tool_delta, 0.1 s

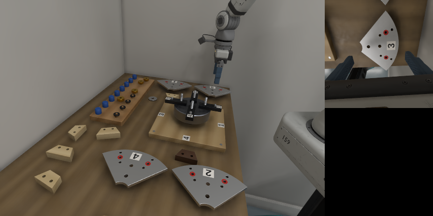R 255 289 792, 1 100 0, 20 0 98, 110. Base. Camera 388, 3 51 86, 100 -6 0

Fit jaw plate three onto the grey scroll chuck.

R505498516500500503500 B500500500
